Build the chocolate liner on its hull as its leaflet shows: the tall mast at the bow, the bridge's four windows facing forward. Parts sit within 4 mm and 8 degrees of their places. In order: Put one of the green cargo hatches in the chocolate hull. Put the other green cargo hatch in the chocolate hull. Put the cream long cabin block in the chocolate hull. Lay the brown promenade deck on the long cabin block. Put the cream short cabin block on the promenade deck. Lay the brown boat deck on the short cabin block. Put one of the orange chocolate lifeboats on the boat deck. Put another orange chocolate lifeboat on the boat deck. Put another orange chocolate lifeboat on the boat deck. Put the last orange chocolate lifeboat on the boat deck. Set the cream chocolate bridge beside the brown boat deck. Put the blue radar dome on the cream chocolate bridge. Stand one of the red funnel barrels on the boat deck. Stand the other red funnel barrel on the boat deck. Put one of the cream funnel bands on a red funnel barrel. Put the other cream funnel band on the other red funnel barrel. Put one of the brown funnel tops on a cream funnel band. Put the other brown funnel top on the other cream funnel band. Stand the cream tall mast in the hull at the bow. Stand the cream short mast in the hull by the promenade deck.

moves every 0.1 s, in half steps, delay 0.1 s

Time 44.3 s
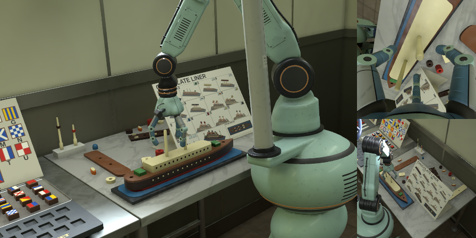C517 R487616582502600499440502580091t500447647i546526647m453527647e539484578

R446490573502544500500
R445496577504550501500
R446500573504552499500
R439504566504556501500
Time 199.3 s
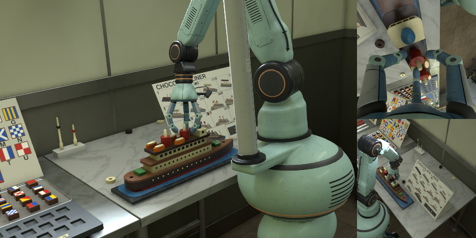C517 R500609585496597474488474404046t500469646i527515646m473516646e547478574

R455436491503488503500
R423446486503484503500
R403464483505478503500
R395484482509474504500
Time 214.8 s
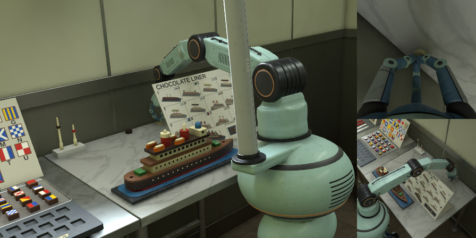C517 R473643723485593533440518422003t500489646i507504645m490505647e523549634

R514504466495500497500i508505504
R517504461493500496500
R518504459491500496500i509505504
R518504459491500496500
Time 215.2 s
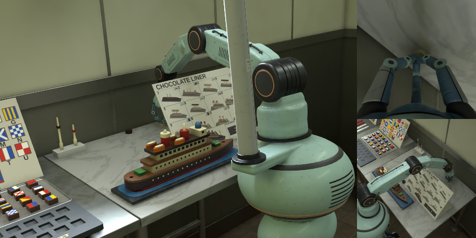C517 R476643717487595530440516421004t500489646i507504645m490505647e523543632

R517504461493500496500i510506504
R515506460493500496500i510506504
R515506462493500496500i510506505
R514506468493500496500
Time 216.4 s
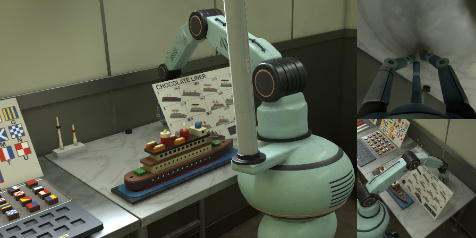C517 R482642702490597521441511420011t500489646i516509650m491505647e525530628

R500472500i494497497
R500478500i492495496
hold
Ri496497498
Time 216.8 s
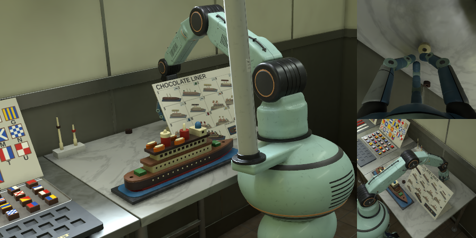C517 R482637702490597521441512420008t500489646i513507648m491505647e526526627

Ri498499499
R500500500
R501500496491498496500t500488500i510506500m490506500
R505500489478498489500t500480500i517510500m483510500
R505504487472500487500
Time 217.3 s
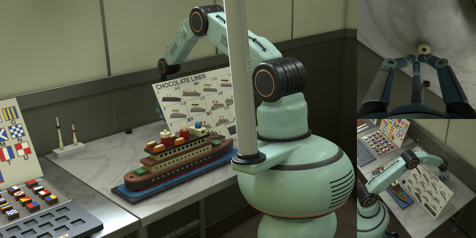C517 R483637701493598516442509419015t500484646i514508647m487508647e525529628

R503508488474500488500t500489500
R502506490481500492500
Rm498501500
hold
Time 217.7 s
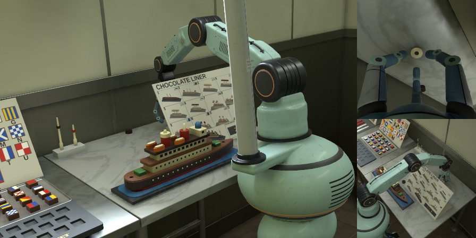C517 R483638698500600501442500419045t500469646i527515647m474515647e524536630

R500502500
hold
hold
hold
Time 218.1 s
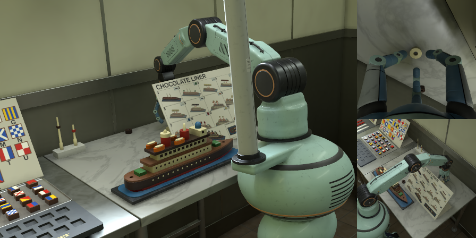C517 R483638698500600500442500419046t500469647i527515647m473515647e524537631

R501506502500502500500
R503514503500504500500
R503524503
R502530500
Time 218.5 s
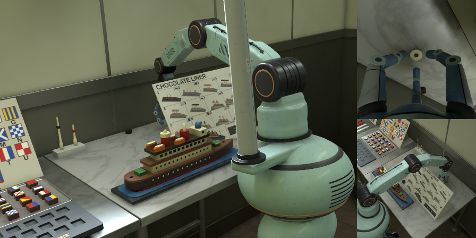C517 R484641699500600500440500420046t500469647i527515647m473515647e524539631

R500530500
R500524500
R500514500
R500508500
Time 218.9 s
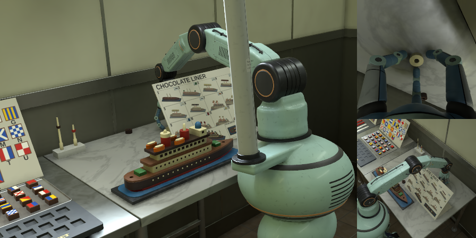C517 R484646699500600500440500420046t500469647i527515647m473515647e523542632

hold
R500504500
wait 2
Rt500505500i496498500m504497500
hold
Rt500505500
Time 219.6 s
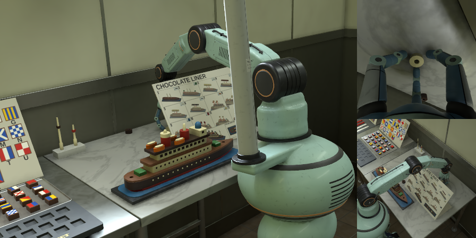C517 R484646699500600500441500420043t500471647i527515647m474515647e523542632

Rt500505500i495498500m505498500
Rt500505500i496498500m505498500
Rt500505500i496498500m505498500
Rt500505500i496497500m505497500
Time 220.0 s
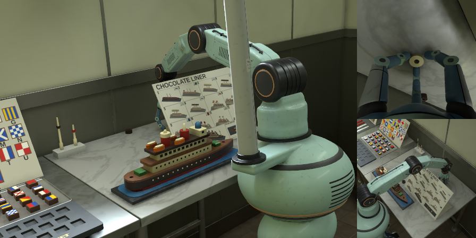C517 R484646699500600500440500420034t500477647i523513647m478512647e523542632

Rt500505500i496497500m505497500
Rt500503500i495497500
Rt500503499i496498498m504497498
Rt500507496i491495495m509494495
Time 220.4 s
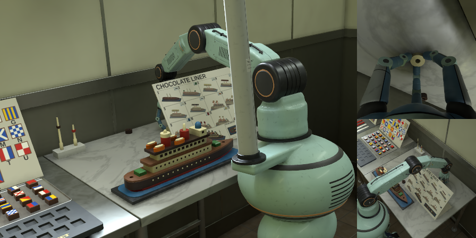C517 R484646699500600500440500420028t500480647i521512647m481511648e523542632

Rt500511495i486492493m514491492
R500496500t500511495m514492493
R500480498
R500454498500498500500
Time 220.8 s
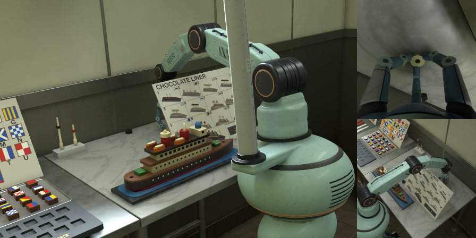C517 R484645699500600500440500420026t500481646i520511646m482511646e523541632

R501428496500494500500
R500410490500492500500
R500394482498490500500
R501388471498488500500
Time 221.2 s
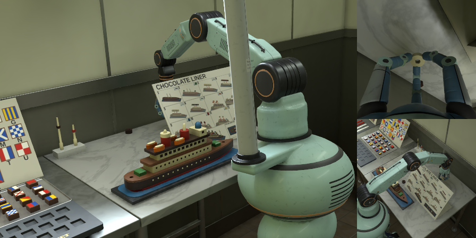C517 R484628697500600500444500417026t500481646i520511646m482511646e525532629

R499388463500486500500
R497388452500486500500
R495396441498486500500
R492404430499484498500
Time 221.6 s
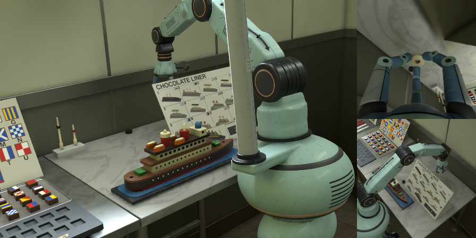C517 R484604688499600501453500412026t500481646i520511646m482511646e528514620

R488410421499482498500
R487420415498482500500
R487426407498482500500
R487436398498482500500
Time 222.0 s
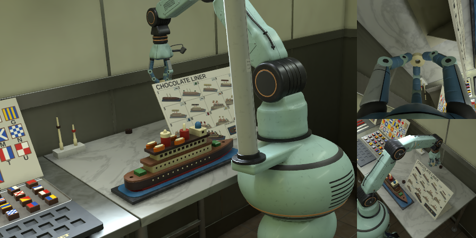C517 R481585670500600501465501406026t500481646i520511646m482511646e532498606

R490446395498482500500
R495454392498480500500
R502462387498480500500
R511472383498482500500
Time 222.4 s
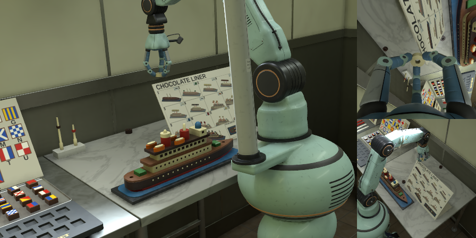C517 R479573647500600501479501402026t500481646i520511646m482511646e538486590

R521482386498482500500
R531492388498482500500
R539502388496482499500
R545514387496482499500
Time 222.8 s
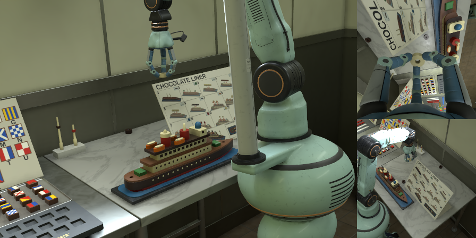C517 R485570622500600501493501400026t500481646i520511646m482511646e549477575

R548524392498484500500
R547538396498486500500
R546552402498486500500
R537564414498486500500
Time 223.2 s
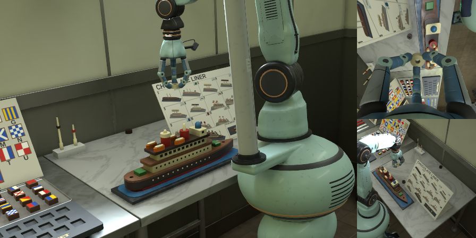C517 R495576598499600501505501400026t500481646i520511646m482511646e563473564

R527576428498488500500
R518578449498492500500
R509570469498494500500
R504552484498496500500
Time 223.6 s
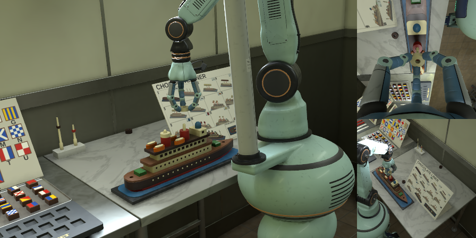C517 R500592584500600500513500401026t500481646i520511646m482511646e565473563

R502536492
R500522498500498500500
hold
hold
